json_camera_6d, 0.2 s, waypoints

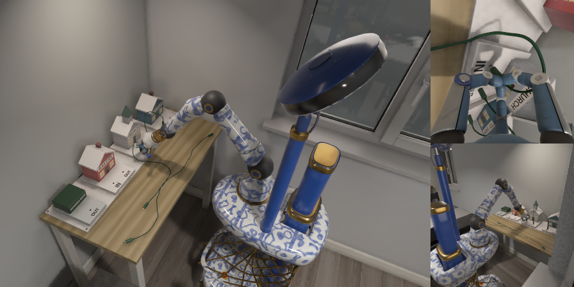R -386 14 1690, -67 29 69, -59 -77 -24, 1, tips 0 -7 131, 8 3 133, -9 3 133. Base. Camera 1277, 9 -72 -68
{"arm": {"position": [-0.386, 0.014, 1.690], "rotation": [-0.463, 0.565, -0.683, -0.585, -0.774, -0.244], "gripper": 0.001, "thumb": [0.000, -0.007, 0.131], "index": [0.008, 0.003, 0.133], "middle": [-0.009, 0.003, 0.133]}, "base": [0.000, 0.000, 0.000]}

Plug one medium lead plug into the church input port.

{"arm": {"position": [-0.388, 0.015, 1.695], "rotation": [-0.463, 0.565, -0.683, -0.585, -0.774, -0.244], "gripper": 0.000, "thumb": [0.000, -0.001, 0.126], "index": [-0.008, -0.004, 0.120], "middle": [0.007, -0.004, 0.121]}, "base": [0.000, 0.000, 0.000]}
